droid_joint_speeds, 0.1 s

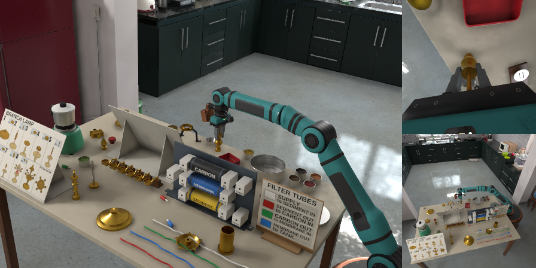R joints 28 39 54 0 86 0, 917 -449 87, 0 0 -100, 47 88 0, 31. Base. Camera 485 1582 1173, 22 -86 -46, -96 -28 5

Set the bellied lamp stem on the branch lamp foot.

[0.00, -0.01, -0.15, 0.02, 0.18, -0.10, 0.81, 0.000, 0.000, 0.00]
